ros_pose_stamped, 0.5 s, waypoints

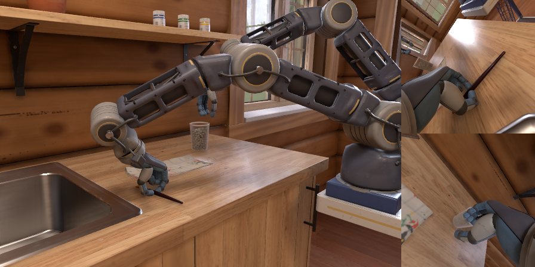R 689 236 153, 0 1 -100, 100 -3 0, 32, tips 12 17 104, 18 62 105, 4 62 106, -10 62 102. L 550 557 -3, 0 0 -100, -6 100 0, 1, tips 15 -26 90, 16 -43 91, 5 -37 56, -8 -34 51. Camera -30 964 292, 70 -68 -20, -70 -72 0
right_pose: {position: {x: 0.6890, y: 0.2361, z: 0.1528}, orientation: {x: -0.719, y: -0.695, z: -0.003, w: 0.001}}
right_gripper: {position: 0.0324}
right_thumb: {thumb_x: 0.0125, thumb_y: 0.0168, thumb_z: 0.1042}
right_index: {index_x: 0.0177, index_y: 0.0618, index_z: 0.1054}
right_middle: {middle_x: 0.0035, middle_y: 0.0620, middle_z: 0.1056}
right_ring: {ring_x: -0.0105, ring_y: 0.0622, ring_z: 0.1021}
left_pose: {position: {x: 0.5496, y: 0.5572, z: -0.0030}, orientation: {x: -0.031, y: 1.000, z: -0.002, w: 0.001}}
left_gripper: {position: 0.0012}
left_thumb: {thumb_x: 0.0145, thumb_y: -0.0264, thumb_z: 0.0901}
left_index: {index_x: 0.0160, index_y: -0.0435, index_z: 0.0910}
left_middle: {middle_x: 0.0052, middle_y: -0.0369, middle_z: 0.0564}
left_ring: {ring_x: -0.0079, ring_y: -0.0337, ring_z: 0.0506}

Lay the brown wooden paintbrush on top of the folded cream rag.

right_pose: {position: {x: 0.6890, y: 0.2362, z: 0.1527}, orientation: {x: -0.719, y: -0.695, z: -0.003, w: 0.001}}
right_gripper: {position: 0.0331}
right_thumb: {thumb_x: 0.0124, thumb_y: 0.0169, thumb_z: 0.1049}
right_index: {index_x: 0.0175, index_y: 0.0623, index_z: 0.1056}
right_middle: {middle_x: 0.0036, middle_y: 0.0622, middle_z: 0.1055}
right_ring: {ring_x: -0.0104, ring_y: 0.0623, ring_z: 0.1021}
left_pose: {position: {x: 0.5508, y: 0.5555, z: 0.0214}, orientation: {x: -0.043, y: 0.999, z: 0.000, w: 0.002}}
left_gripper: {position: 0.0002}
left_thumb: {thumb_x: 0.0148, thumb_y: -0.0290, thumb_z: 0.0886}
left_index: {index_x: 0.0165, index_y: -0.0395, index_z: 0.0893}
left_middle: {middle_x: 0.0052, middle_y: -0.0369, middle_z: 0.0540}
left_ring: {ring_x: -0.0079, ring_y: -0.0342, ring_z: 0.0479}
